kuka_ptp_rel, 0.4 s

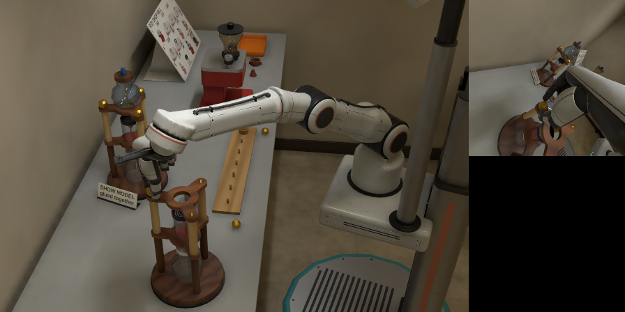R joints -59 51 31 -87 131 47, 540 520 329, 3 -4 -100, 73 -69 5, 16, tips 20 40 177, 25 90 178, 10 63 99, -14 59 88, -30 57 80. Torso joints 471. Base. Camera -103 1466 1244, 32 -74 -59, -92 -40 -1

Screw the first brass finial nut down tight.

GRIP(0.0)
SET_thumb({thumb_x -9.4, thumb_y 12.6, thumb_z -0.8})
SET_index({index_x 9.9, index_y -12.1, index_z -1.2})
